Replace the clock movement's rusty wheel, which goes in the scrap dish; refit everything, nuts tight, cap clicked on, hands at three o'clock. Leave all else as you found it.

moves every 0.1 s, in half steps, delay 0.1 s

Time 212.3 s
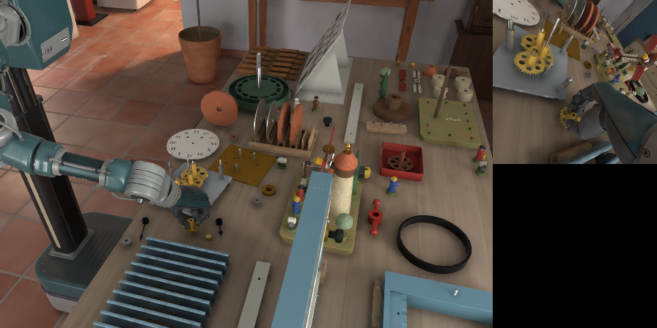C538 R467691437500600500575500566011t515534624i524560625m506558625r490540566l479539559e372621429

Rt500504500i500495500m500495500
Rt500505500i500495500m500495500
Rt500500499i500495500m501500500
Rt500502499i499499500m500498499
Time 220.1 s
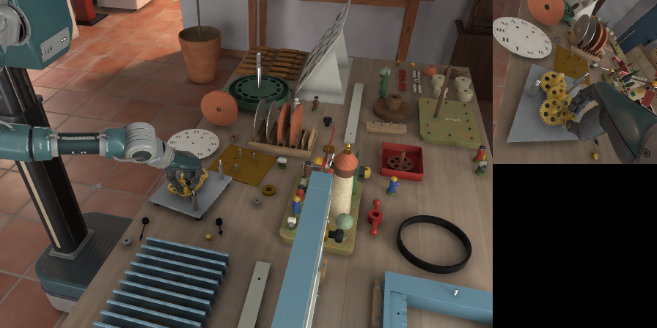C538 R460684463501600500575500566022t514527624i524565625m506565626r490541559l478541552e366618426

Rl501499505
Rt500501500r500500504l500499504
Rr500500502l500499504
Rr500500502l500500502
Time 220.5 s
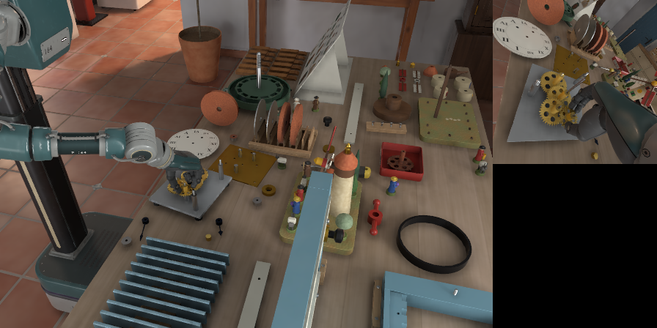C538 R460684463501600500575500566025t515527625i524567625m506567626r490541565l478539558e366618426

hold
R497496503
R497478503
R500456503
R500432503e496472492
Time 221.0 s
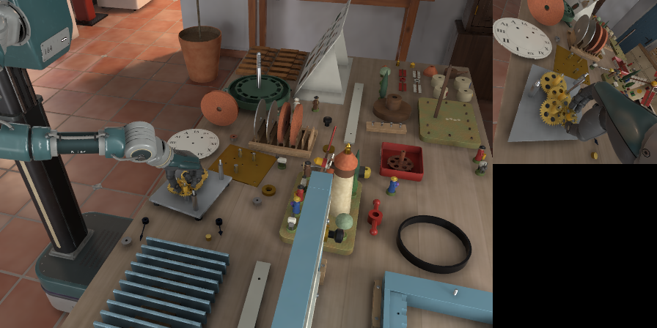C538 R460680463501600500575500566025t515527625i524567625m506567626r490541566l478539559e365617425

R499418504e495466491
R497428503
R497450503
R499474502
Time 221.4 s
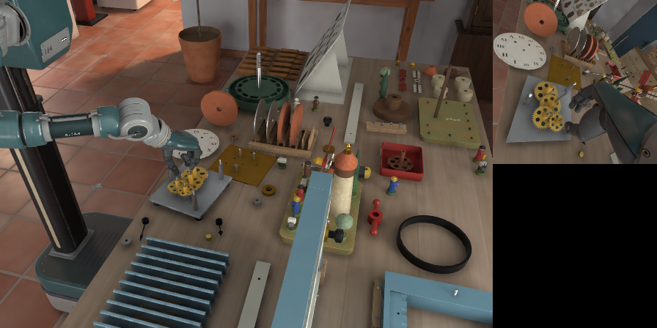C538 R460667463501600500575500566025t515527625i524567625m506567626r490541566l478539559e364611424

hold
hold
R499498504
hold
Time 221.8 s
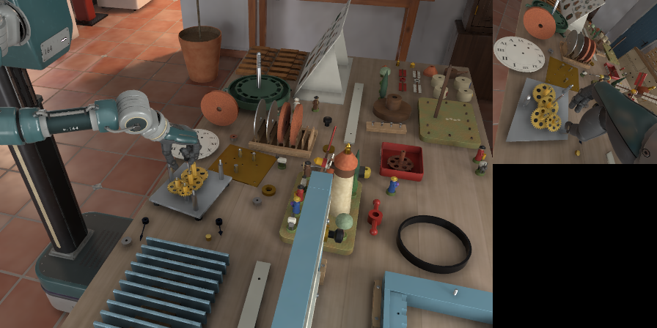C538 R460665463500600500575500566025t515527625i524567625m506567626r490541566l478539559e365610424

Rt500496501i499506502m500496497
Rt500484502i498518503m499484486
Rt500471501i495530501m499477467
Rt500467498i493530497m500484462
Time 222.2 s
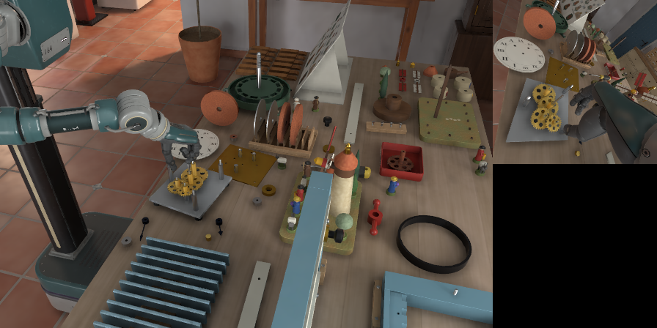C538 R460664463500600500575500566042t515511627i522586628m505550609r490541566l478539559e365610424

Rt501477496i494520496m501494467
Rt500488497m501500483
Rm500500492
Ri499502499m500500497
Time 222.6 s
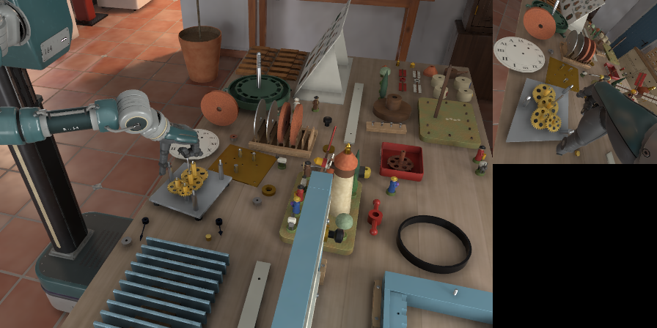C538 R460664463500600500575500566071t515488623i516604624m506544575r490541566l478539559e365610424

R499496502
R499480504501502498500
R504466508504508498500
R515468523511526493500
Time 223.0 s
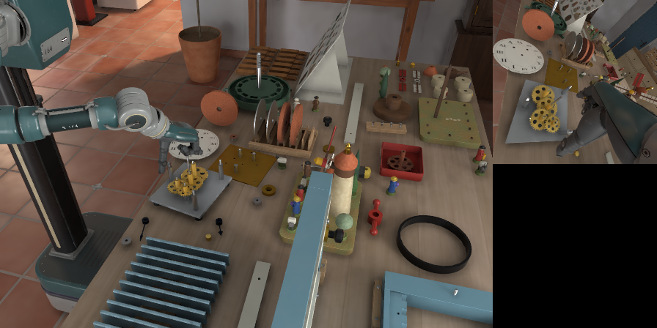C538 R461661464501600501577498564071t515488623i515603625m506544574r490541566l478539559e364610423

R526480537519546490500
R531492544524560486500
R530498545525564485500e493534505
R528502548528566484500e496570515
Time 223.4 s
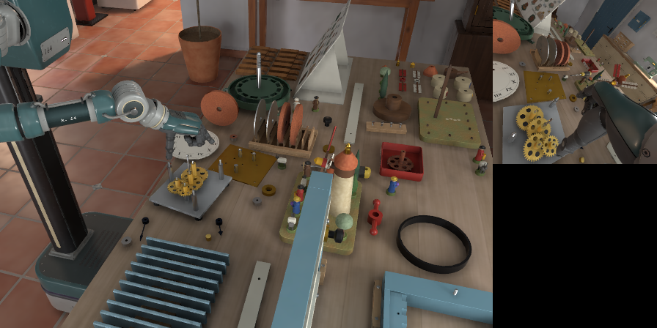C538 R468658472514598514595483527071t515488623i515603625m506544574r490541566l478539559e363613424

R527502546528568484500e504582524
R527502543528570484500e513580531
R529500544528570482500
R529502544528570482500
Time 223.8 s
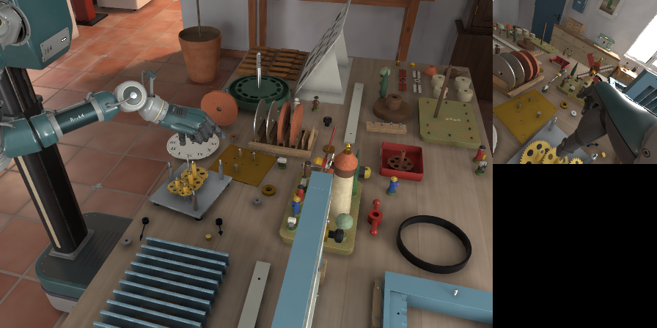C538 R475658482535591523592472473071t515488623i515603625m506544574r490541566l478539559e366630430

R527502543530570483500
R527502543528572484500
R527502546525572485500e564576596
R529504550525570485500e568562607
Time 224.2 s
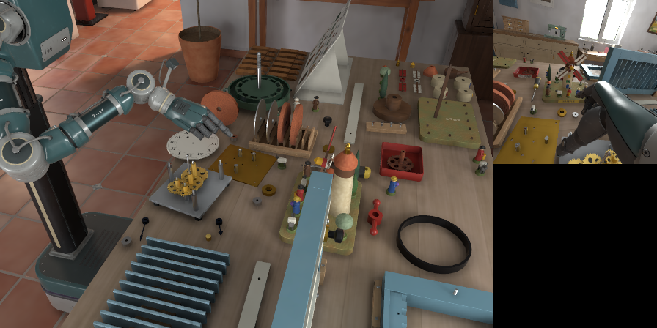C538 R483658491559579516556475421071t515488623i515603625m506544574r490541566l478539559e377649448

R529504552528570484500e570550617
R531502554528570484500
R534506556527570486500e574516628
R535528555524564486500e565504620
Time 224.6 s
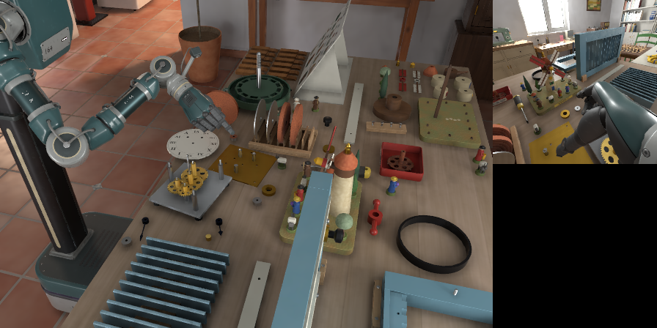C538 R491659501572569499506491401071t515488623i515603625m506544574r490541566l478539559e392657474

R532556549520554488500e542504609
R517584532512534492500e512512577
R503600515505516497500e490518541
R497596503e483520517
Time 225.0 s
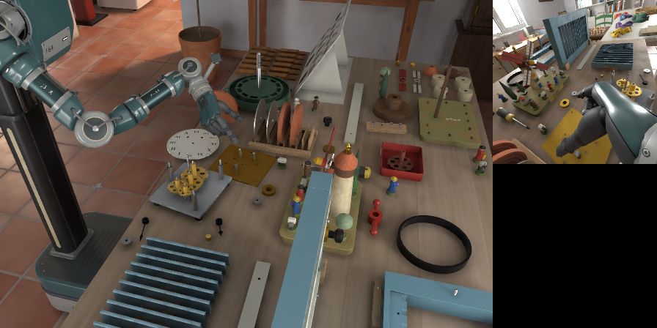C538 R494675507574566488484500401071t515488623i515603625m506544574r490541566l478539559e396659491

R497576500e487516510
R497554503
R497534503
R499516502
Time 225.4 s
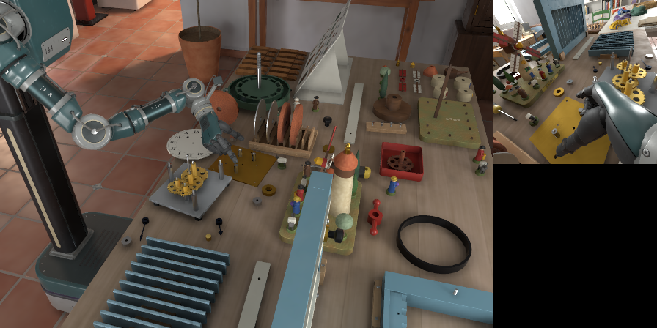C538 R494688507574566488484500401071t515488623i515603625m506544574r490541566l478539559e394662493

R499504502
hold
hold
R499510504
R498522506
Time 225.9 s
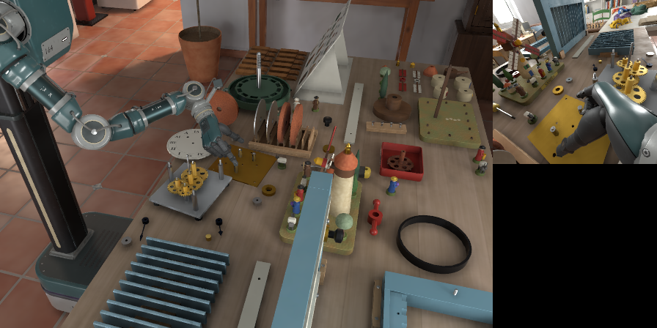C538 R494690507574566488484500401071t515488623i515603625m506544574r490541566l478539559e393662493

R498532506
R499532504500498500500
R499530504
R497524503t500503501i500497501
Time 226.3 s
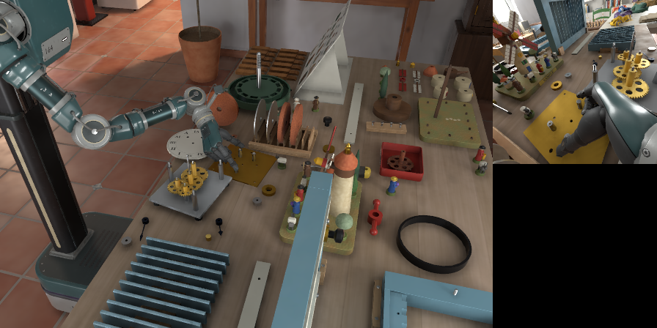C538 R494696507574566489485500401071t515488623i515603625m506544574r490541566l478539559e393663495

R497514503t500508501i500499500
R499504502t500511501i500501500
Rt500506501i500501500
Rt500503501i500496501
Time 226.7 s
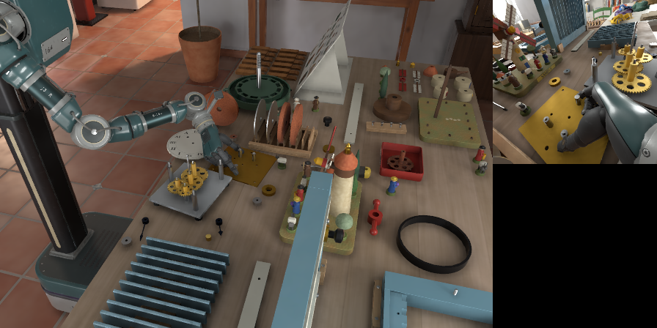C538 R494699507574566489485500401063t515495624i515603625m506544574r490541566l478539559e392664495

Rt500513502i500484503m500500498r500500498l501500499
Rt501524502i501475504m500500497r500500497l501500497
Rt501528501i501474503m500500497
Rt501529500i502474502m500500497r500500497l500500497
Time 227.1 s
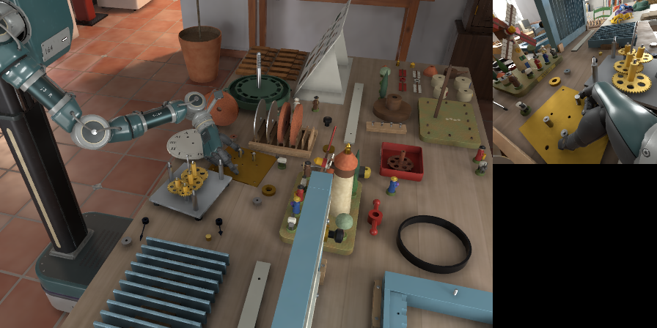C538 R494698507574567489485500401059t515497625i515597626m506544572r490541564l479539557e392664495

R502498501m500500497r500500497
R502494501499500494500t500528500i501475502m500500497r500500497l500500498
R500490503499500489500m500500497r500500497l501501498
R499484502497500487500
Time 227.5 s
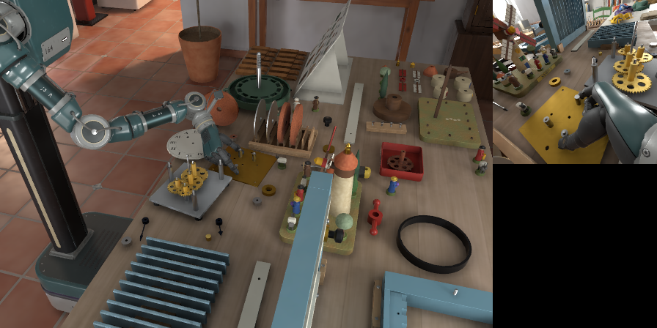C538 R495698507575565489485500401058t514497625i514597626m506544568r490540561l479539555e392664495

R499480502497500487500t503528501m500500497r500501497l500501498
R499476502498500490500e503494490
R497474503t508528501m500500497l500501498
R497476503m500501498r499501498l500501499
